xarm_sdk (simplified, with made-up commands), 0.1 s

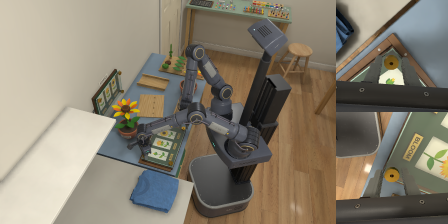R 328 -118 52, 0 0 -100, 100 -2 0, 35. L 620 44 54, 1 0 -100, 26 -97 0, 35. Base. Camera 697 913 1335, -17 -67 -72, -98 22 2
right.set_servo_cartesian([328.0, -118.2, 51.7, -179.8, 0.1, 89.1])
right.set_gripper_position(272)
left.set_servo_cartesian([619.8, 44.4, 54.0, -179.9, -0.4, 15.0])
left.set_gripper_position(273)
base.move(0.0, 0.0, 0.0)

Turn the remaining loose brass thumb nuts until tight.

right.set_servo_cartesian([327.9, -118.5, 52.1, -179.8, 0.0, 116.1])
left.set_servo_cartesian([618.9, 44.2, 52.9, -179.8, -0.4, 42.5])
base.move(0.1, 0.0, 0.0)
